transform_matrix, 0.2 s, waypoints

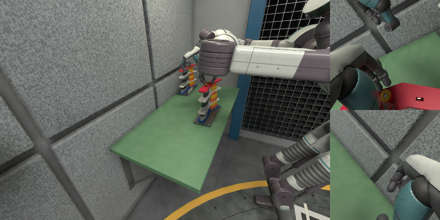R 713 -298 1124, 0 0 -100, 99 17 -1, 31, tips 24 22 136, 24 94 138, 9 54 93. L 572 -213 1071, 0 -2 -100, -100 5 0, 34, tips 21 -30 153, 34 -85 154, 9 -85 155. Base. Camera 545 826 1422, 29 -82 -49, -95 -29 -8
right matrix: -0.170 0.985 -0.005 0.713 0.986 0.170 -0.003 -0.298 -0.002 -0.005 -1.000 1.124; gripper: 0.031; thumb: 0.024 0.022 0.136; index: 0.024 0.094 0.138; middle: 0.009 0.054 0.093
left matrix: -0.049 -0.999 0.000 0.572 -0.999 0.049 -0.018 -0.213 0.018 -0.001 -1.000 1.071; gripper: 0.034; thumb: 0.021 -0.030 0.153; index: 0.034 -0.085 0.154; middle: 0.009 -0.085 0.155
base: 0.000 0.000 0.000

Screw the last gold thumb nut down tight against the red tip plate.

right matrix: -0.170 0.985 -0.005 0.713 0.986 0.170 -0.002 -0.298 -0.001 -0.006 -1.000 1.124
left matrix: 0.337 -0.942 0.003 0.571 -0.942 -0.337 0.001 -0.214 0.000 -0.003 -1.000 1.070; index: 0.034 -0.085 0.155; middle: 0.009 -0.084 0.155
